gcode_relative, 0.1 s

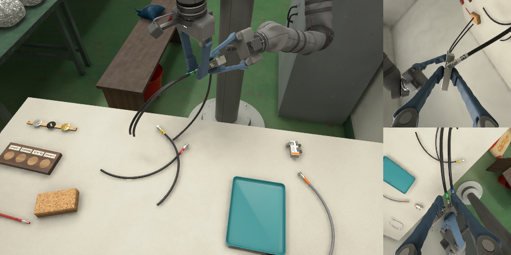R 666 -79 279, -4 4 -100, -65 -76 0, 21. L 640 -43 281, 75 -65 12, 51 45 -74, 16. Camera 1228 13 753, -61 -13 -78, -16 99 -4

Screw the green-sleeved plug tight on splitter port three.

T2 G91 G1 X0.0 Y0.0 Z0.0 A0.0 B0.0 C0.0 S0.2
